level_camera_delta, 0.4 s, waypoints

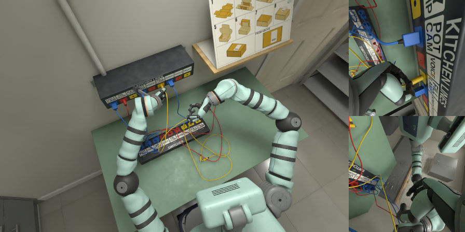R 35 688 376, -84 50 21, -25 0 -97, 13, tips 14 21 90, 15 57 92, 5 37 62. L -59 658 482, 49 8 87, 8 -100 5, 0, tips 15 -31 90, 16 -44 92, 5 -37 55. Base. Camera 1806, -3 88 47, 100 3 0

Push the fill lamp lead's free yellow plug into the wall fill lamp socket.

R500500500t500500500i500501500m500500500 L497501504500500500501t503480486i504519484m500499497 B500500500
